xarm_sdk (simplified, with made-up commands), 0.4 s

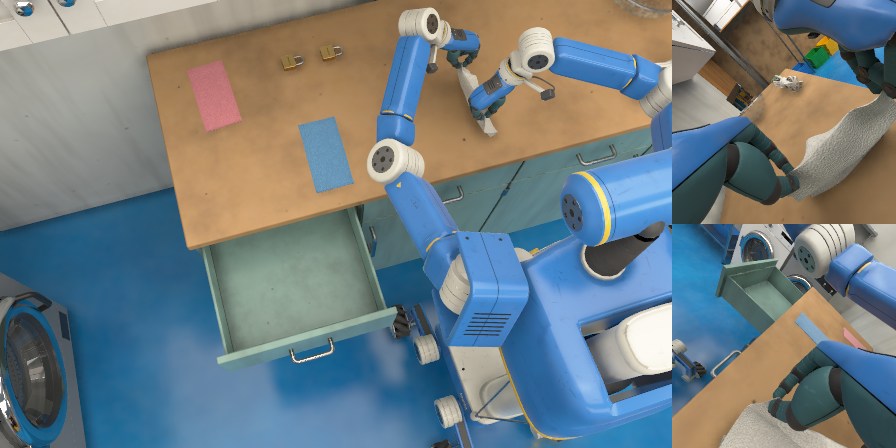R 510 -18 976, -1 -14 -99, 1 99 -14, 0, tips 15 38 123, 17 53 124, 7 45 63. L 663 -20 976, 0 -14 -99, 1 99 -14, 0, tips 15 -38 124, 17 -54 125, 7 -45 63. Base. Camera -118 545 2302, 33 -10 -94, -29 -96 0
right.set_servo_cartesian([510.5, -17.8, 976.2, -171.8, -0.3, 179.4])
right.set_gripper_position(0)
right.move_thumb(15.3, 37.9, 122.9)
right.move_index(17.0, 53.2, 124.3)
right.move_middle(6.6, 45.2, 62.6)
left.set_servo_cartesian([663.0, -19.6, 976.2, -172.0, 0.0, 179.4])
left.set_gripper_position(0)
left.move_thumb(14.7, -38.3, 123.5)
left.move_index(16.6, -54.3, 124.6)
left.move_middle(6.7, -45.1, 62.6)
base.move(0.0, 0.0, 0.0)

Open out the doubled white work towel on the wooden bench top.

right.set_servo_cartesian([511.2, 36.1, 931.3, -161.4, 0.0, 179.4])
right.move_thumb(16.3, 42.2, 121.6)
right.move_index(17.7, 48.2, 122.5)
right.move_middle(6.6, 45.4, 63.2)
left.set_servo_cartesian([662.7, 34.4, 931.4, -161.4, -0.2, 179.5])
left.move_thumb(15.7, -45.0, 121.5)
left.move_index(17.5, -48.2, 122.5)
left.move_middle(6.6, -45.1, 62.5)
base.move(0.0, 0.1, 0.0)
